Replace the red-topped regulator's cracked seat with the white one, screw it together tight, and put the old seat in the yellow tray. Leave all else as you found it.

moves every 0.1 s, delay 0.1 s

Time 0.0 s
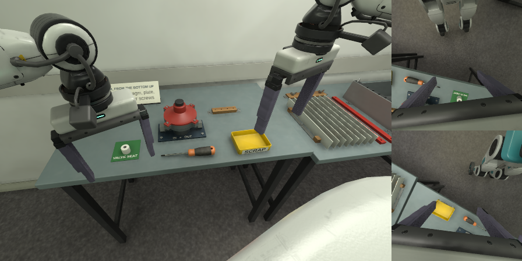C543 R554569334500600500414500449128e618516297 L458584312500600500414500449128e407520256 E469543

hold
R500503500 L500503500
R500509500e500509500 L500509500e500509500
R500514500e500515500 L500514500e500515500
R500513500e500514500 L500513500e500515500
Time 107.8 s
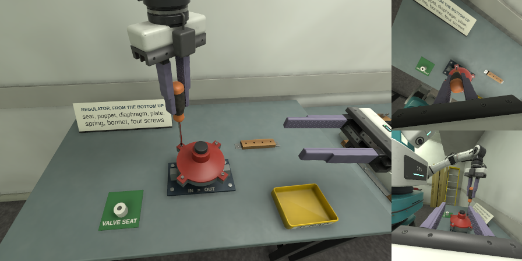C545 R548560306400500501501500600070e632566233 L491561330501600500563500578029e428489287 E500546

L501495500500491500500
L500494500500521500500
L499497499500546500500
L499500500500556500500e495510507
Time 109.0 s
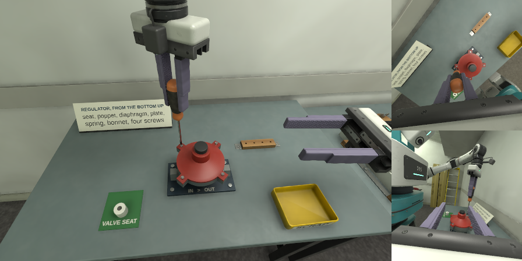C546 R548560306400500501501500600070e632566233 L490560330500600500576500435029e425498292 E500546

L500500501500558500500
L500500501500557500500
L500500501500557500500e499507503
L500500501500558500500
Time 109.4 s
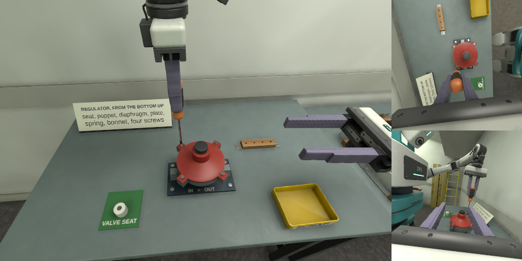C545 R548560306400500501501500600070e632566233 L490559330500600500499500400029e425503295 E500546

L501499501500558500500
L501500500500558500500
L501500500500558500500
L501500500500558500500
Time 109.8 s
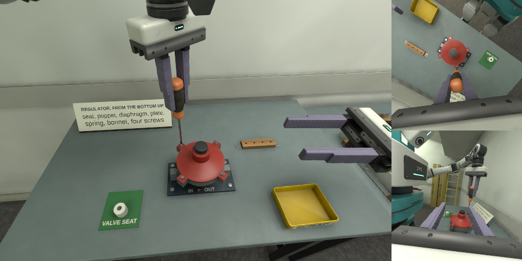C546 R548560306400500501501500600070e632566233 L490559330500600500422500437029e425507296 E500546

L501500500500558500500e502504502
L501501500500558501500
L501501500500554500500
L501504499500534500500
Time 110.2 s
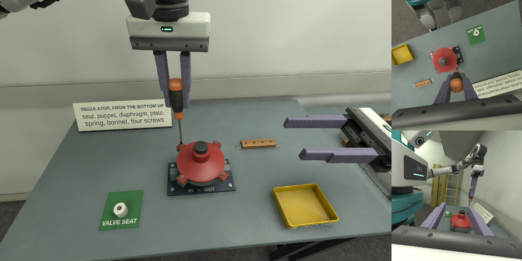C545 R548560306400500501501500600070e632566233 L491560331500600500402500521029e426510297 E500546

L500507500
hold
L500503500500500500500
hold
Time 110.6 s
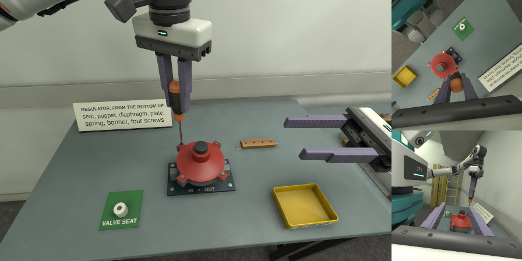C545 R548560306400500501501500600070e632566233 L491561331500600500413500549029e425512298 E500546

hold
L500503500500475500500
L499503501500451500500
L499503501500442500500
L499503500500441500500e499491497
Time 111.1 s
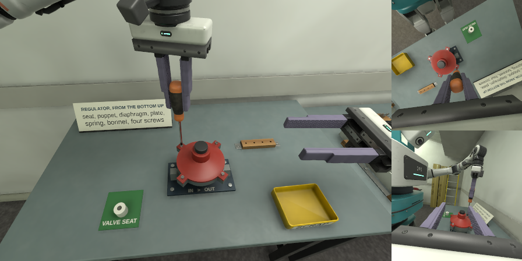C545 R548560306400500501501500600070e632566233 L491561331500600500401500516029e425511298 E500546

L499503500500441500500
L498503500500441500500
L498503500500441500500
L499503500500441500500
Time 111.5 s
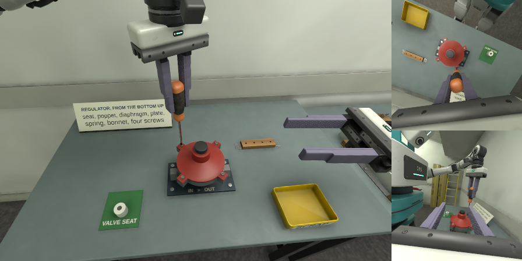C545 R548560306400500501501500600070e632566233 L490561331500600500425500434029e425507297 E500546

L499503499500441500500e499490496
L499503499500440500500
L499503499500440500500
L500503499499441500500
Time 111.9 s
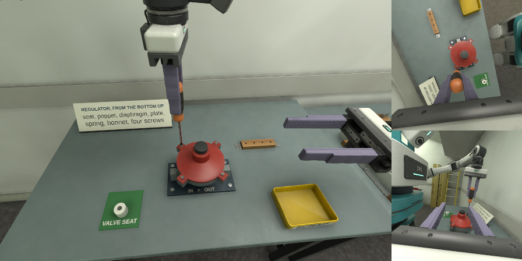C545 R548561306400500501501500600070e632566233 L490561330500600500504500400029e424504295 E500546

L500503499499441500500
L500503499500441500500e502488494
L501503499500441500500
L501503499499441500500
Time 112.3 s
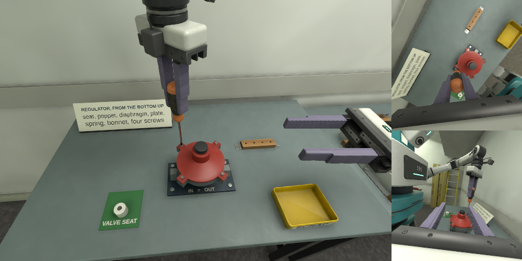C545 R548561306400500501501500600070e632566233 L490561330500600500580500439029e425499293 E500546

L501503500499441500500
L501502500500441500500
L501503500500441500500e506486493
L501503500500441500500
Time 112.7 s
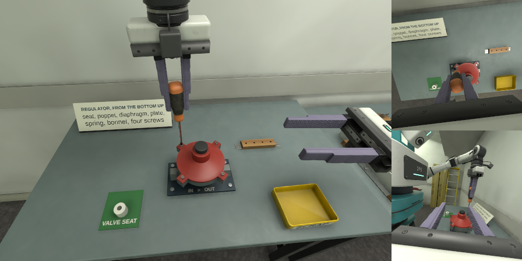C545 R548560306400500501501500600070e632566233 L491561330500600500597500523029e426495290 E500546

L501503500500441500500
L501502501499445500500
L501498501499465500500
L500495500500491500500
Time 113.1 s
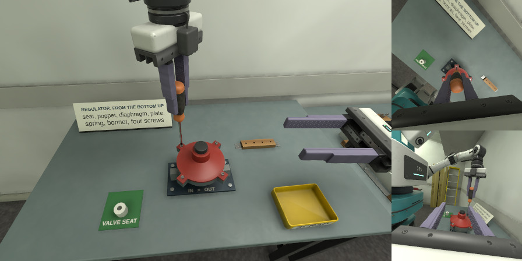C545 R548560306400500501501500600070e632566233 L491561330500600500546500589029e429489287 E500546

L500494499500522500500
L499497499500546500500
L499500500500556500500e495510506
L499500500500557500500
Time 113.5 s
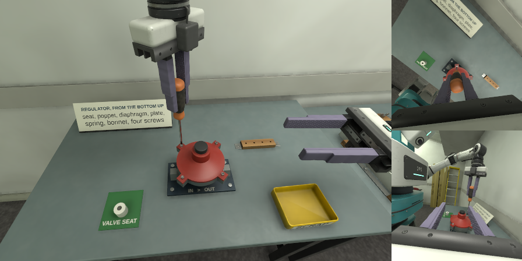C545 R548560306400500501501500600070e632566233 L491559330500600500567500574029e428490288 E500546

L499500500500557500500
L499500500500558500500
L499500500500558500500
L499500500500558500500
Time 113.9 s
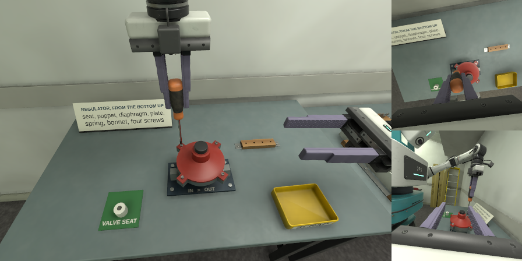C545 R548560306400500501501500600070e632566233 L490559330500600500600500496029e426496291 E500546

L499500501500558500500e498509505
L499500501500558500500
L499500501500558500500
L500500501500558500500
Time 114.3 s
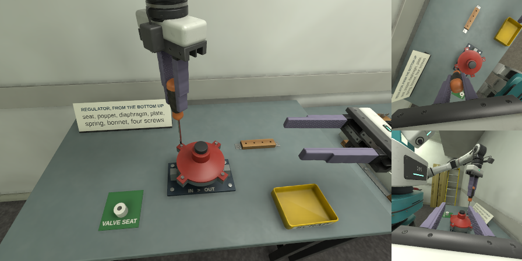C545 R548560306400500501501500600070e632566233 L490560330500600500560500420029e425500293 E500546

L500500501500558500500
L501500501500558500500e501507503
L501500501500558500500
L501500500500558500500
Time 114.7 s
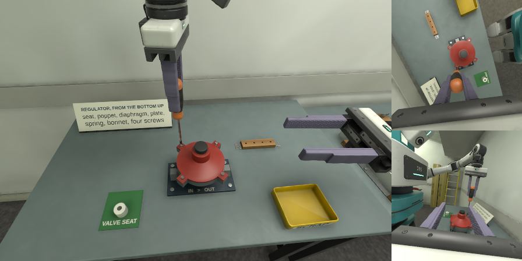C546 R548560306400500501501500600070e632566233 L490559330500600500477500403029e425505295 E500546

L501500500500558500500
L501500500500558500500
L501499501500558501500
L501500500500558501500e502504502
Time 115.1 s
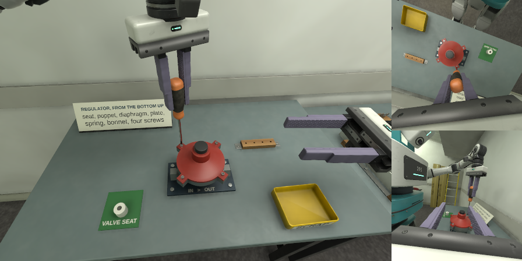C545 R548560306400500501501500600070e632566233 L490559330500600500410500456029e425509297 E500546

L501501499500557500500
L501502499500553500500
L500504500500534500500
L500506500
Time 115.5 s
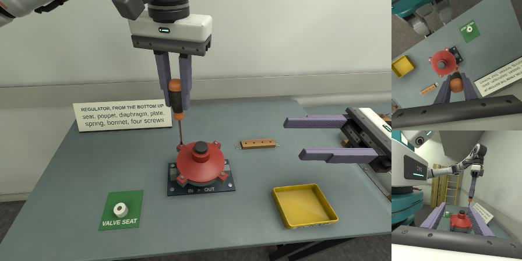C545 R548560306400500501501500600070e632566233 L491560330500600500408500539029e426512298 E500546

L500505500500502500500
hold
hold
L500503501500475500500
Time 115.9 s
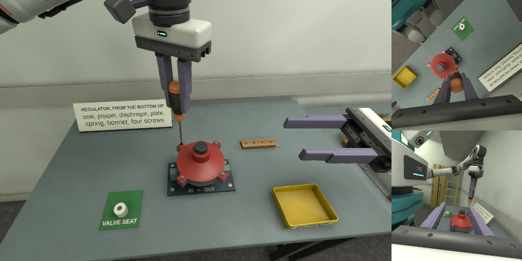C545 R548561306400500501501500600070e632566233 L491561330500600501413500549029e425513298 E500546

L499503501500450500500
L499503500500442500500
L499503500500441500500e498490496
L499503500500441500500
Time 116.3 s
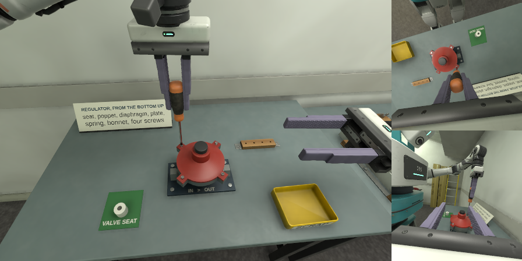C545 R548561306400500501501500600070e632566233 L491561330500600501401500483029e425510297 E500546

L499503500499441500500
L499503500499441500500
L499503500500441500500
L499503499500441500500
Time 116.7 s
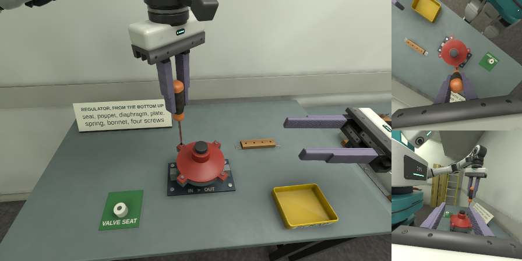C545 R548560306400500501501500600070e632566233 L490561331500600500441500419029e425507296 E500546

L499503499500440500500
L499503499500440500500e500489495
L499503499499441500500
L500503499499441500500
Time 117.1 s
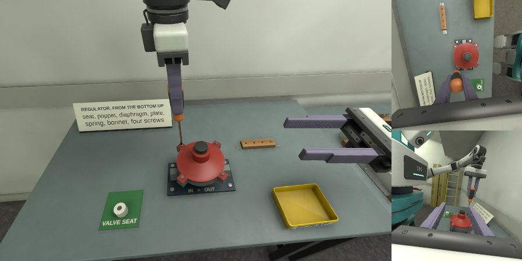C545 R548560306400500501501500600070e632566233 L490561330500600500526500403029e425503295 E500546

L500503499500441500500
L501503499500441500500
L501503499499441500500e503488494
L501503500499441500500
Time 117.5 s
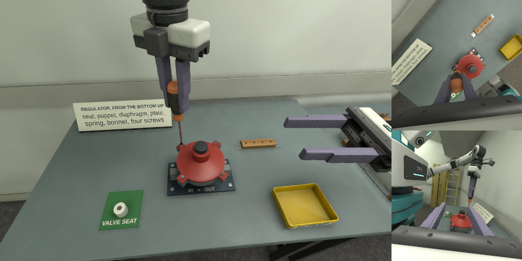C545 R548560306400500501501500600070e632566233 L490561330500600500591500458029e425499293 E500546

L501503500500441500500
L501503500500441500500
L501503500499441500500
L501503501499440500500
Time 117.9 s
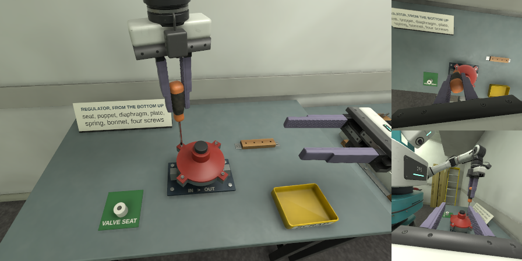C545 R548560306400500501501500600070e632566233 L491561330500600500590499543029e427494290 E500546

L501502501500444500500e507486492
L500499500500464500500
L500496500500485500500
L500495500
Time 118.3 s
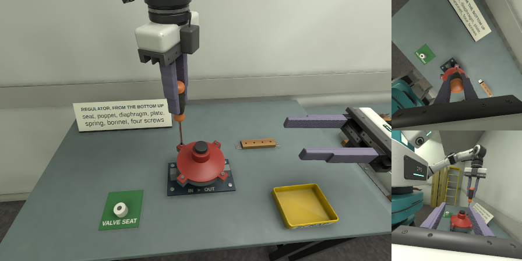C545 R548560306400500501501500600070e632566233 L491561330500600500537500593029e429489287 E500546

L500496500500505500500
L499495498500527500500
L498495496500547500500
L497497494500556500500
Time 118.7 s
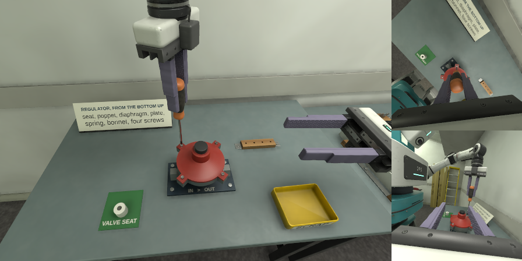C545 R548560306400500501501500600070e632566233 L491559329500600500550500586029e428489287 E500546

L497498492500558500500
L497498489500558500500
L497498488500558500500e490507502
L497499487500558500500e491506502
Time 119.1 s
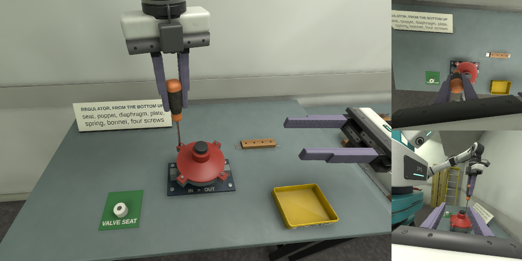C546 R548560306400500501501500600070e632566233 L490558326500600500598500518029e424494289 E500546

L498500485500557500500
L499500485500557500500
L500500486500558500500
L501500486499558501500
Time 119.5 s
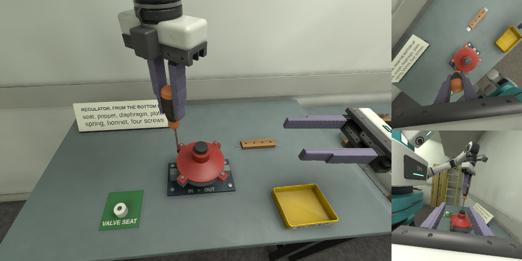C545 R548561306400500501501500600070e632566233 L489558320500600500576500435029e420498290 E500546

L502501485499558501500
L502501485500558500500e498508503
L502501486500558500500e498508503
L504501487499557500500e500511505
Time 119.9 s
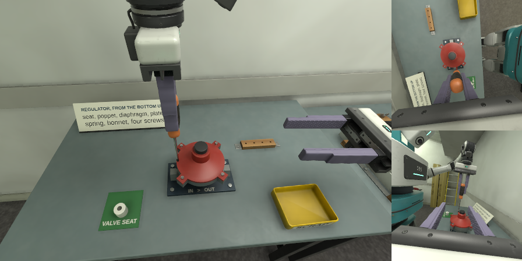C546 R548561306400500501501500600070e632566233 L489558313500600500498500400029e418502292 E500546

L505502488499557500500e502510505
L505502488500558500500
L505502490500558500500e504509505
L504503492500558500500e503500501
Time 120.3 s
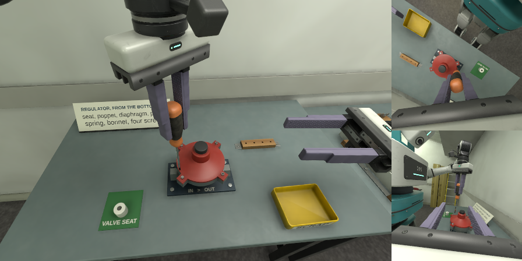C546 R548560306400500501501500600070e632566233 L491558308500600500422500438029e419507294 E500546

L504503494500558500500e503502502
L502502497500558500500e502501501
L501503499500554500500e501500500
L500502500500533500500
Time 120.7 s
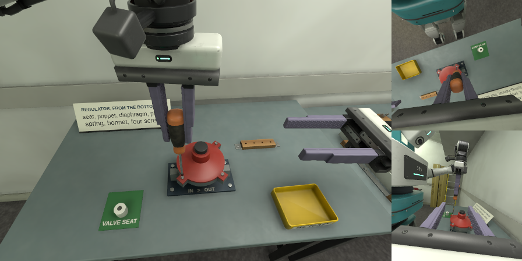C545 R548561306400500501501500600070e632566233 L493560305500600500402500521029e420508295 E500546

L500502500500511500500
L500504500
L500507500
L500505500500500500500
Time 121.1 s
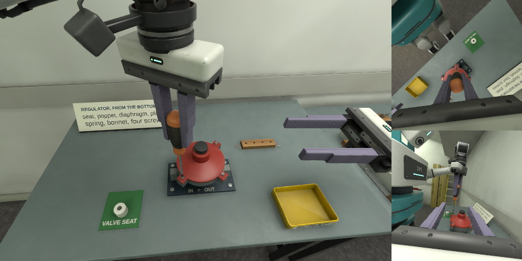C545 R548560306400500501501500600070e632566233 L493562305500600500413500549029e419509296 E500546

hold
hold
L500504500500475500500
L499505501500451500500
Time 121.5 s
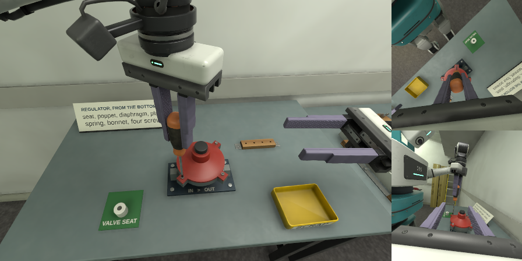C545 R548560306400500501501500600070e632566233 L493562305500600500410500544029e419509296 E500546

L499505501500443500500e498487494
L499504501500441500500
L499504500500441500500
L499504500500441500500
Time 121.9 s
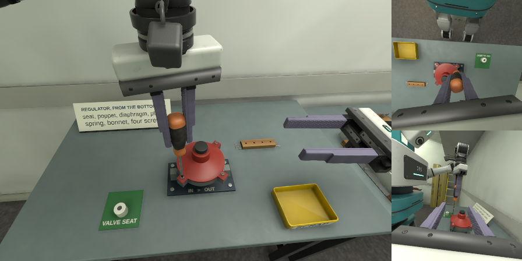C545 R548560306400500501501500600070e632566233 L492562305500600500408500461029e419504294 E500546

L499504500500441500500e499486492
L499504500500441500500e500484491
L499504499500441500500e500485492
L499504499500442500500e501485492
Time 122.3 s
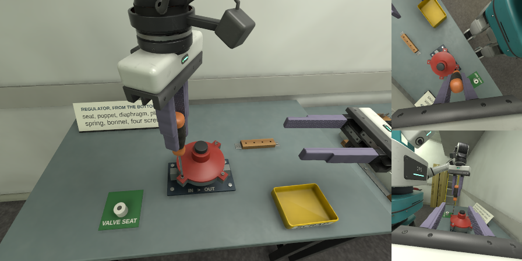C545 R548560306400500501501500600070e632566233 L492562305500600500472500404029e418498290 E500546

L499503499500442500500e502484490
L500503499500441500500
L500502499499441501500
L501502499499441501500e506482489
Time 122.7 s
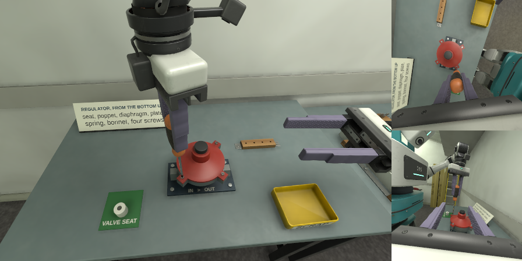C545 R548560306400500501501500600070e632566233 L492562305500600500565500424029e420490285 E500546

L500502499500441500500
L501502498500442500500
L501502499500442501500e510482486
L501502499499441501500
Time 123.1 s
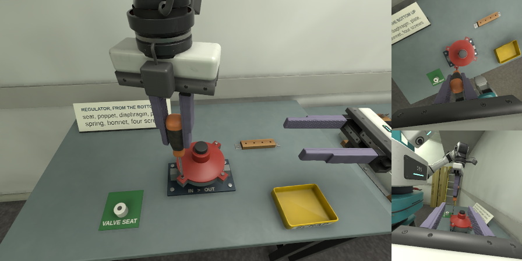C545 R548561306400500501501500600070e632566233 L492562304501600500600499490029e421484281 E500546

L501502500500441500500
L501502500500441500500e514481483
L501502500500441500500
L501502500500446500500
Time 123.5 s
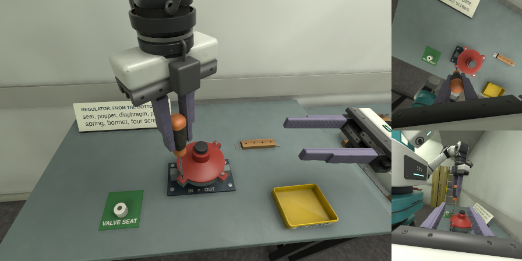C545 R548560306400500500500500600070e632566233 L493562304501600500570500571029e426476274 E500546

L501498500500466500500
L500494500500491500500
L500494500500522500500
L499498500500546500500
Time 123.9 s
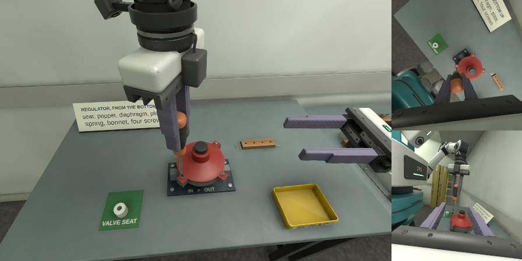C546 R548561306400500501501500600070e632566233 L493560304500600500542499591029e430471269 E500546

L499500500500556500500e488516516
L499500500500558500500
L499499499500558500500
L499500500500558500500
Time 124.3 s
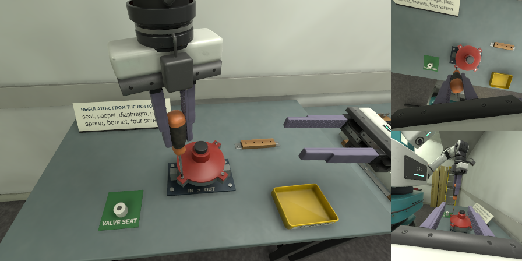C545 R548560306400500501501500600070e632566233 L492560304500600500596500528029e424478276 E500546

L499500500500558500500e493516514
L499500501500557500500
L499500501500557500500
L499500501500558500500
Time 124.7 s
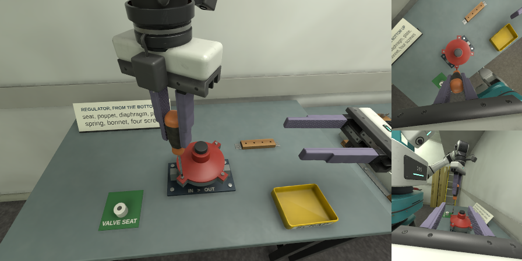C545 R548560306400500501501500600070e632566233 L492560304500600500583500444029e420486282 E500546

L500500501500558500500e497516511
L500500501500558500500
L500500501500558500500
L500500501500558500500e500514509
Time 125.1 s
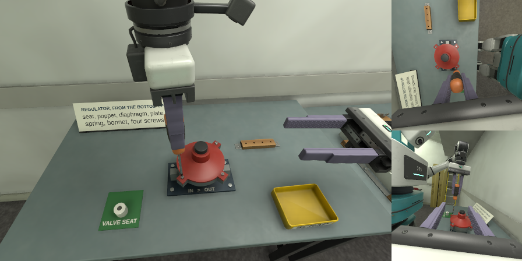C545 R548560306400500501501500600070e632566233 L492560305500600500509500400029e419493287 E500546

L501500501500558500500
L501500500500558500500
L501500500500558500500
L501500500500558501500e503511506
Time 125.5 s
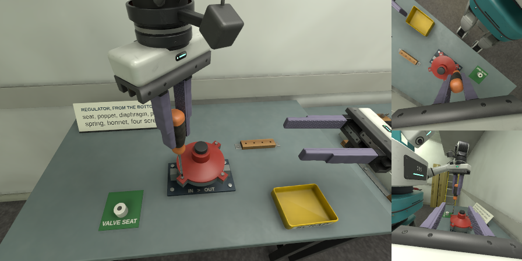C545 R548561306400500501501500600070e632566233 L492560305500600500429500430029e418501292 E500546

L501500500500557501500
L501500500500557500500
L501501500500558500500
L501502499500554500500e502511505
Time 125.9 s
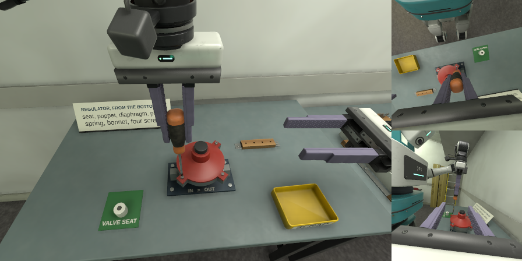C545 R548560306400500501501500600070e632566233 L492560305500600500400500509029e419506295 E500546

L501505500500534500500
L500506500
L500504500
L500502500500500500500
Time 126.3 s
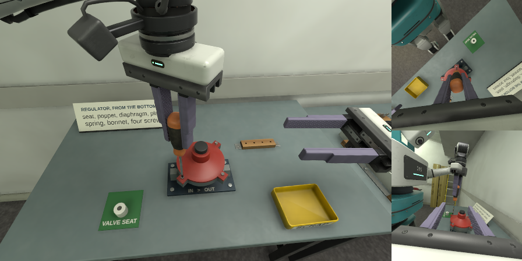C545 R548560306400500501501500600070e632566233 L493562305500600500413500549029e420510296 E500546

hold
hold
L499503500500475500500
L499503501500450500500
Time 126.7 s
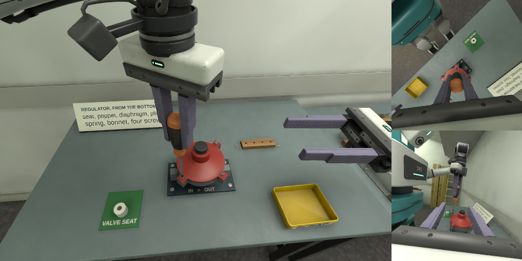C545 R548560306400500501501500600070e632566233 L493562305500600500411500545029e420510296 E500546

L499503501500442500500e498487494
L499503501500441500500
L499503500500441500500
L499502500500441500500e498486493
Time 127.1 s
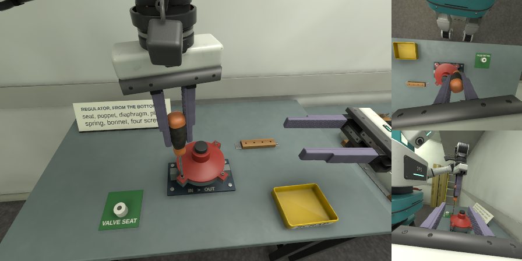C545 R548560306400500501501500600070e632566233 L492561305500600500408500461029e419505294 E500546

L499503500500441500500
L499503499500441500500
L499503499500441500500e500484491
L499503499500441500500
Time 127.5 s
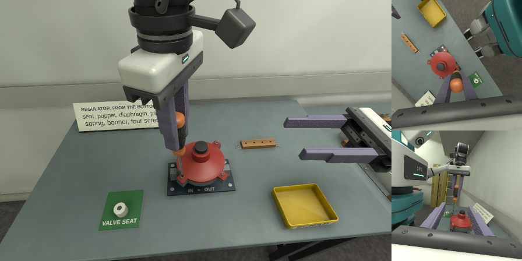C545 R548560306400500501501500600070e632566233 L492562305500600500482500402029e418497290 E500546

L499503499500441500500
L500503499500441500500
L500503499500441500500e504482489
L500503499500441501500
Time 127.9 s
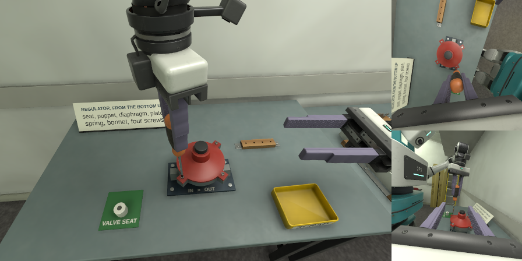C545 R548560306400500501501500600070e632566233 L492561305500600500556500417029e419493287 E500546

L501503499500441501500
L501503499499441500500e507482487
L500503499500442500500
L501503499500442500500
